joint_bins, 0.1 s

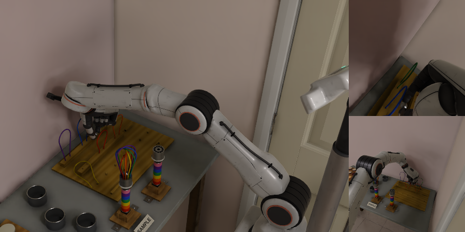R joints -3 50 61 -64 85 77, 793 -93 66, 2 0 -100, 9 -100 0, 3, tips 18 50 176, 23 85 178, 9 63 89, -15 61 80, -31 59 72. Torso joints 510. Base. Camera -148 1135 1395, 36 -69 -63, -86 -50 6

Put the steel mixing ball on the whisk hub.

128 125 126 127 133 122 1 128 128 128 128 128 128 128 128 128 128 128 128 128 128 128 128 128 128 128
